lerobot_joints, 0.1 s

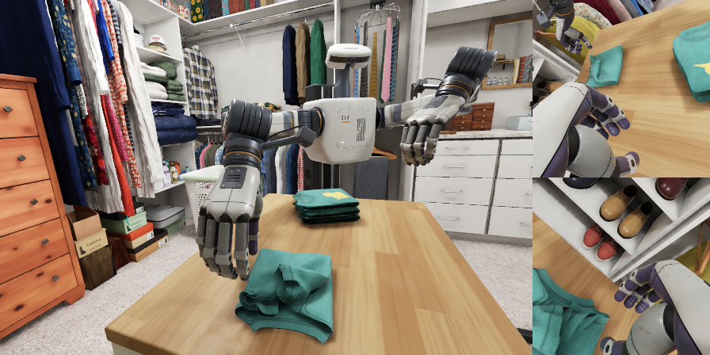R joints 92 64 -93 57 73 -58 32, 648 -623 87, -1 1 -100, 83 -55 -1, 44, tips 15 17 124, 21 77 126, 4 76 125, -12 77 122, -28 79 109. L joints 98 -5 -82 51 113 -70 -37, 575 -183 185, 0 0 -100, 3 100 0, 28, tips 15 -26 124, 21 -69 126, 4 -69 125, -12 -68 121, -28 -71 109. Torso joints 555. Base. Camera 964 -697 282, -92 33 -22, 35 94 -5
{"right_j1.pos": 92.5, "right_j2.pos": 63.6, "right_j3.pos": -92.6, "right_j4.pos": 56.6, "right_j5.pos": 73.3, "right_j6.pos": -58.2, "right_j7.pos": 31.9, "right_grip.pos": 46, "right_thumb_x.pos": 15.2, "right_thumb_y.pos": 17.0, "right_thumb_z.pos": 124.0, "right_index_x.pos": 21.2, "right_index_y.pos": 76.6, "right_index_z.pos": 125.5, "right_middle_x.pos": 4.3, "right_middle_y.pos": 76.2, "right_middle_z.pos": 125.5, "right_ring_x.pos": -12.4, "right_ring_y.pos": 76.9, "right_ring_z.pos": 121.7, "right_little_x.pos": -27.6, "right_little_y.pos": 78.6, "right_little_z.pos": 109.0, "left_j1.pos": 97.5, "left_j2.pos": -5.4, "left_j3.pos": -82.0, "left_j4.pos": 50.7, "left_j5.pos": 112.7, "left_j6.pos": -70.1, "left_j7.pos": -36.7, "left_grip.pos": 29, "left_thumb_x.pos": 15.4, "left_thumb_y.pos": -25.5, "left_thumb_z.pos": 124.3, "left_index_x.pos": 20.8, "left_index_y.pos": -68.6, "left_index_z.pos": 125.5, "left_middle_x.pos": 3.9, "left_middle_y.pos": -68.7, "left_middle_z.pos": 125.3, "left_ring_x.pos": -12.4, "left_ring_y.pos": -68.5, "left_ring_z.pos": 121.4, "left_little_x.pos": -27.6, "left_little_y.pos": -70.7, "left_little_z.pos": 109.2, "t1.pos": 555.1, "forward.pos": 0.0, "left.pos": 0.0, "turn_left.pos": 0.0}

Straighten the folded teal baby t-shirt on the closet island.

{"right_j1.pos": 92.8, "right_j2.pos": 69.0, "right_j3.pos": -93.3, "right_j4.pos": 66.8, "right_j5.pos": 69.9, "right_j6.pos": -53.1, "right_j7.pos": 33.8, "right_grip.pos": 46, "right_thumb_x.pos": 15.1, "right_thumb_y.pos": 16.6, "right_thumb_z.pos": 124.2, "right_index_x.pos": 21.3, "right_index_y.pos": 76.9, "right_index_z.pos": 125.6, "right_middle_x.pos": 4.4, "right_middle_y.pos": 76.3, "right_middle_z.pos": 125.5, "right_ring_x.pos": -12.2, "right_ring_y.pos": 76.4, "right_ring_z.pos": 121.4, "right_little_x.pos": -27.6, "right_little_y.pos": 77.9, "right_little_z.pos": 109.2, "left_j1.pos": 97.4, "left_j2.pos": -5.4, "left_j3.pos": -82.1, "left_j4.pos": 50.7, "left_j5.pos": 112.6, "left_j6.pos": -70.0, "left_j7.pos": -36.7, "left_grip.pos": 29, "left_thumb_x.pos": 15.3, "left_thumb_y.pos": -25.6, "left_thumb_z.pos": 124.3, "left_index_x.pos": 20.8, "left_index_y.pos": -69.2, "left_index_z.pos": 125.6, "left_middle_x.pos": 3.8, "left_middle_y.pos": -68.7, "left_middle_z.pos": 125.3, "left_ring_x.pos": -12.4, "left_ring_y.pos": -68.6, "left_ring_z.pos": 121.4, "left_little_x.pos": -27.6, "left_little_y.pos": -70.4, "left_little_z.pos": 108.8, "t1.pos": 555.6, "forward.pos": 0.0, "left.pos": 0.0, "turn_left.pos": 0.0}
